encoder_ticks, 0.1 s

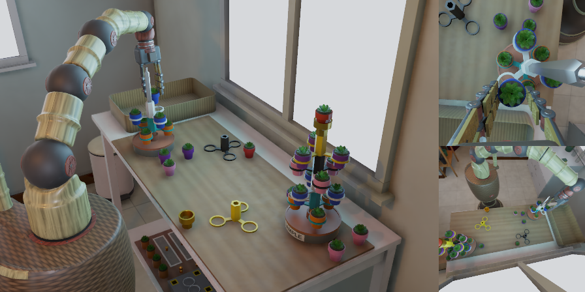R joints -28 49 14 41 -5 82 135, 729 343 240, -5 -13 -99, -96 27 2, 47. Torso joints 237. Base. Camera -475 -963 992, 68 54 -50, 62 -79 -2
1730,2609,2204,2512,1989,2982,3579,47,237,0,0,2048

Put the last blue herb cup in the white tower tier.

1737,2625,2204,2503,1982,2975,3590,45,237,0,0,2048
